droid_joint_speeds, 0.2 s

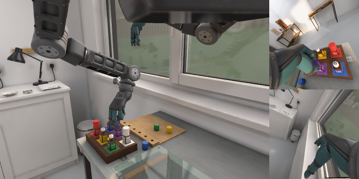R joints 58 8 -43 79 20 -90 39, 671 -45 420, 0 0 -100, 100 1 0, 96, tips 15 -12 123, 21 106 124, 4 106 125, -13 107 122. L joints 57 22 -100 82 77 -98 -154, 363 132 95, 0 -1 -100, 75 -66 0, 15, tips 24 -33 124, 24 -66 126, 5 -61 124, -10 -41 59. Torso joints 491. Camera -325 234 432, 93 -25 -27, -26 -96 -3

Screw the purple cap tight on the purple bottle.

[0.00, 0.00, 0.00, 0.01, 0.00, 0.00, 0.00, 0.00, 0.000, 0.000, 0.000, 0.000, 0.000, 0.000, 0.000, 0.000, 0.000, 0.000, 0.000, 0.000, 0.00, 0.00, 0.00, 0.00, 0.00, 0.00, 0.00, 0.98, -0.022, 0.057, 0.021, 0.003, -0.029, 0.010, 0.002, -0.027, 0.011, 0.000, -0.001, -0.009, 0.000]
